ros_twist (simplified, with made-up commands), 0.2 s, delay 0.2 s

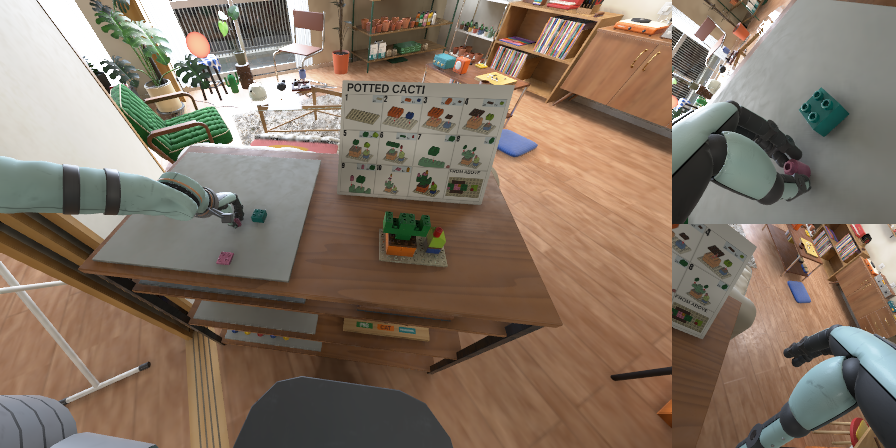R 448 -367 378, -8 3 -100, 90 -42 -8, 81, tips 13 -10 103, 18 89 104, 3 90 105. L 512 330 28, -1 0 -100, -100 -2 1, 15, tips 13 -24 105, 20 -50 106, 5 -54 105. Base. Head 7 43. Camera 147 10 499, 62 9 -78, 12 -99 -2

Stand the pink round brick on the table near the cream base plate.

right_twist: {linear: {x: 0.000, y: 0.000, z: 0.000}, angular: {x: 0.00, y: 0.00, z: 0.00}}
right_gripper: {position: 0.081}
right_thumb: {thumb_x: 0.000, thumb_y: 0.000, thumb_z: 0.000}
right_index: {index_x: 0.000, index_y: 0.000, index_z: 0.000}
right_middle: {middle_x: 0.000, middle_y: 0.000, middle_z: 0.000}
left_twist: {linear: {x: 0.000, y: 0.000, z: 0.000}, angular: {x: 0.00, y: 0.00, z: 0.00}}
left_gripper: {position: 0.000}
left_thumb: {thumb_x: -0.001, thumb_y: 0.003, thumb_z: -0.004}
left_index: {index_x: 0.000, index_y: 0.000, index_z: 0.000}
left_middle: {middle_x: 0.000, middle_y: -0.007, middle_z: 0.001}
cmd_vel: {linear: {x: 0.000, y: 0.000}, angular: {z: 0.00}}
head: {pan: 0.00, tilt: 0.00}
